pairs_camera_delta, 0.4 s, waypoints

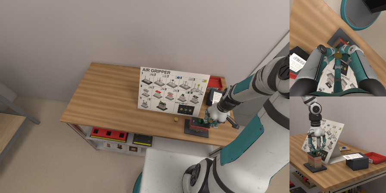R 377 139 792, 0 57 82, -91 -33 23, 19, tips 0 -17 146, 17 -6 146, 11 15 147, -11 15 146, -16 -6 146. Base. Camera 867, 0 -57 -82

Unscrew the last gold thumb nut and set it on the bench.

position x=+0 y=-1 z=-1 rotation rx=+0.3 ry=-27.6 rz=-39.8 grip=-15 thumb thumb_x=+0 thumb_y=+15 thumb_z=-9 index index_x=-21 index_y=+8 index_z=-13 middle middle_x=-13 middle_y=-20 middle_z=-15 ring ring_x=+13 ring_y=-19 ring_z=-13 little little_x=+21 little_y=+11 little_z=-14 | base forward=+0 left=+0 turn_left=+0.0
